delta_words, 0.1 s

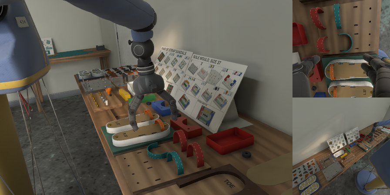R -6 371 848, 6 100 2, -98 7 -18, 127, tips 0 -76 177, 15 74 178, -15 73 178. Base. Camera 474, -3 32 95, 100 9 0

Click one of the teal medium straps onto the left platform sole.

R left 3 up 1 near 5 tipaway 3 cw 8 tipright 3 close 15t500506500i500488500m500488500 B500500500
